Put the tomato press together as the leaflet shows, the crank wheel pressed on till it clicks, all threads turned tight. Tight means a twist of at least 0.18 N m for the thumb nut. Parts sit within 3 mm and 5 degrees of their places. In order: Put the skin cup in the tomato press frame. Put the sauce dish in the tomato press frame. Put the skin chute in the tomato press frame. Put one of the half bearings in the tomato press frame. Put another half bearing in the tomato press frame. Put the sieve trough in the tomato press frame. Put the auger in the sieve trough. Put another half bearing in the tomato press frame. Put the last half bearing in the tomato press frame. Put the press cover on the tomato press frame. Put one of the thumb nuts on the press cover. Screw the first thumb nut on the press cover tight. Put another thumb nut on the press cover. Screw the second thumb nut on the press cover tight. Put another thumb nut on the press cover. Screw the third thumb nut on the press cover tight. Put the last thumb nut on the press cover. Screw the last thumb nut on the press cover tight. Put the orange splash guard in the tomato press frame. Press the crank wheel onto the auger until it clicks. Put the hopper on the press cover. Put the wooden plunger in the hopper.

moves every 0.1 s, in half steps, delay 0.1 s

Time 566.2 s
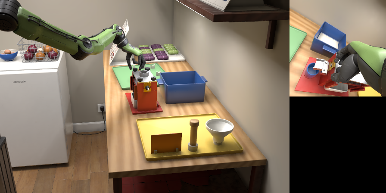C525 R484649667502600500600498494034t516523624i523571626m507574626r490540566e427604600

R495500480494502500500t499499500
R495500480492502500500t499499500m499496499
R495500480492502500500m499495499
R498500480493502498500
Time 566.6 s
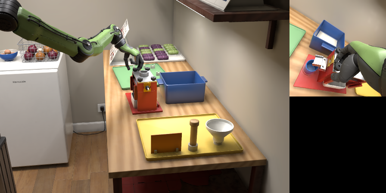C525 R483649664503600496600497493037t515522624i524572626m507575626r490540566e427605598

R496500479493502498500m500495499
R498498480493502498500i500497499
R520498489497502500500m500501500
R542498501501500501500i499495499
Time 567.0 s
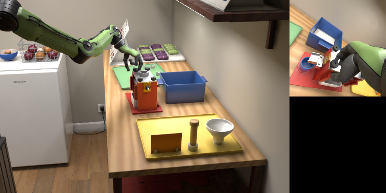C525 R484649660503600492600496492034t515522624i524573625m506570625r490540566e428605597

R532498514506498500500
R508500523508498500500i500500501
R502500526510498502500
R502500526510498502500t504504500i500501500
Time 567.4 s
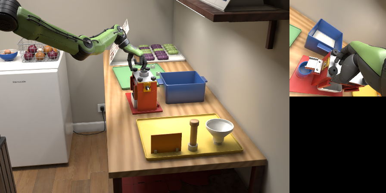C525 R488649663502600496600497493038t512519624i524571626m506571625r490540566e428602600

R484500524508500500500t505505500
R461500517506500500500
R466500502500500500500t501502500
R486498488496500498500t499500500
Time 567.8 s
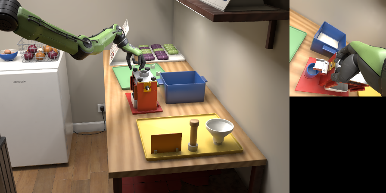C525 R484649667502600500600498493035t516523625i523572625m506575625r490540566e427604600

R496500481493502498500t499499500m500497500
R495500480492502500500
R495500480492502500500m500495499
R498500480493502498500
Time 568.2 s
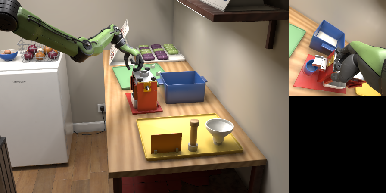C525 R483649664503600496600497493037t515522625i524573625m506575626r490540566e427605598

R496500479493502498500m500495499
R498500480494502500500i500497500
R520500489i499495500m500501500
R541498503501500501500
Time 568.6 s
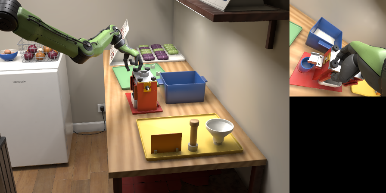C525 R483649660503600492600496492035t515522625i524575626m506570625r490540566e428605597

R532498514506498500500
R509500522508498500500i500501500
R502500526511498500500
R503500527511498500500t504504500
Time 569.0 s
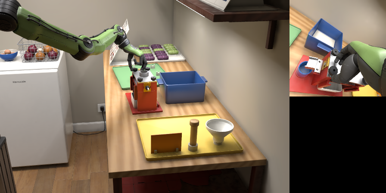C525 R488649663502600497600498493038t512518625i523571626m506571625r490540566e428602600

R484500524
R463500519506500500500t504506499
R466500502500500500500t501502500
R486498488494500500500
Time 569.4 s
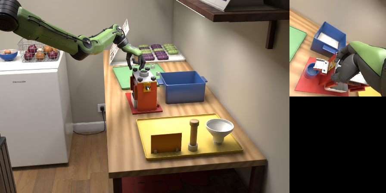C525 R484649667502600501600498493034t516523624i523572626m506572625r490540566e427605600

R495498480492502500500t499499500
R494500479t499499500
R496500479493502498500m499495499
R498500477492502500500m499494499
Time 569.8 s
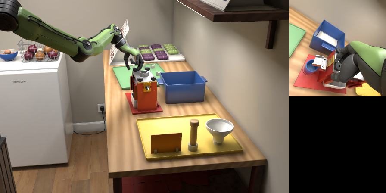C525 R483649663503600496600497493037t515522624i524573626m507574626r490540566e428605598

R496498479492502500500
R498498480493502498500
R520500489497502500500i499495499m500501500
R541500500503500500500i499494499
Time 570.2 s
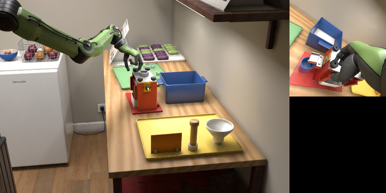C525 R483649660503600491600496492035t515522625i524575626m506570625r490540566e428605597

R532498514507498502500i500498499
R511500523508498500500m500501500
R502500526510498502500i500501500
R502500526510498502500t505504500
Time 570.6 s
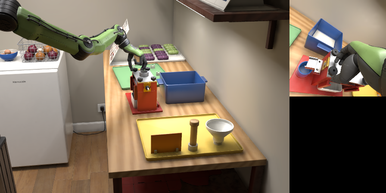C525 R489649663502600497600498493038t511518625i524571625m506572625r490540566e428602600

R482498525508498500500t506505499
R463500519t505506499
R466502502500500500500t501502499
R486498488497502500500t499499500
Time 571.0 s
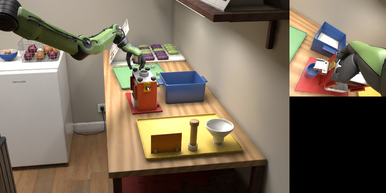C525 R484649667502600500600498494034t517523624i523571625m506573625r490540566e427605600

R499498487497502500500
hold
Rm500496499
Rm500495499
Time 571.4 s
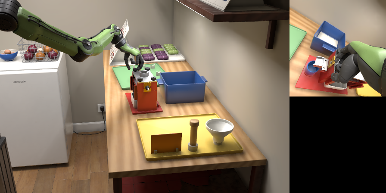C525 R484649666503600499600497493036t515522624i523571625m507574626r490540566e427605599

R497500497
R495500491497500500500m499495499
R492500483494502500500m499494499
R495500477492502500500
R498498477492502500500m499493498
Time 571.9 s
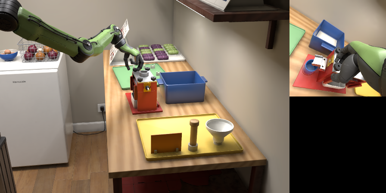C525 R483649663503600495600497492036t515522624i524573625m506573626r490540566e428605598

R495498480493502498500m499494499
R496500481493502498500
R520500489497502500500m500502501
R542498501501500501500i499495500m501504501
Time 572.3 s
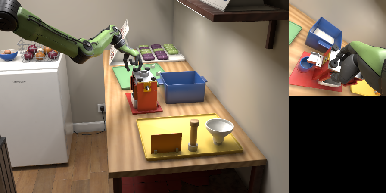C525 R486649660503600492600496492033t515522624i523572625m506568625r490540566e428605597

R532498514507498502500i500498500
R508500523508498500500i501500500m501502500
R502500526510498499500i500501500m500501500
R504500524508498500500t503504500i500501500
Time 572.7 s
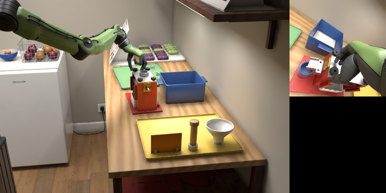C525 R488649663502600497600497493039t512518624i524571625m507571625r490540566e428603600

R484500524508500500500t504506500
R463500519506500500500t503506500
R466500502500500500500t501502500
R485498487494500500500t500499500
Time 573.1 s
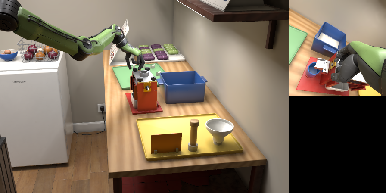C525 R484649667502600500600498493034t516523624i524572625m506573626r490540566e427605600

R495500480493502498500
R495500480493502498500t499499500
R496500479492502500500m499495499
R498498480492502500500m500495499
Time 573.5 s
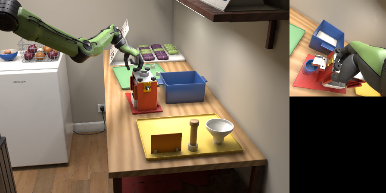C525 R483649663503600495600497493036t515522624i524574626m506573626r490540566e428605598

R496500479492502500500m500496499
R495500480493502498500i499497500m500499500
R506500489497502500500i499495499m500501500
R518498502501498501500i499494499
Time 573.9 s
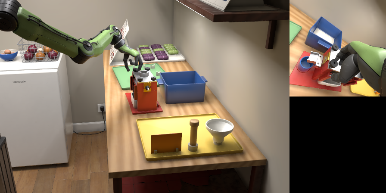C525 R483649660503600491600496492035t515522624i524573626m506571625r490540566e428606597

R517498512500490500500
R507500516497482500500i500500501
R499500517494478500500
R500498514493478498500i500502500
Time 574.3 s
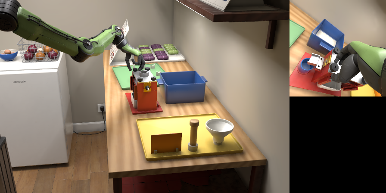C525 R486649662504599490600496502034t515522624i523571626m506572625r490540566e428604598

R500498508493478498500
R498500504492478497500
R497500503489478497500
R499500501489480497500
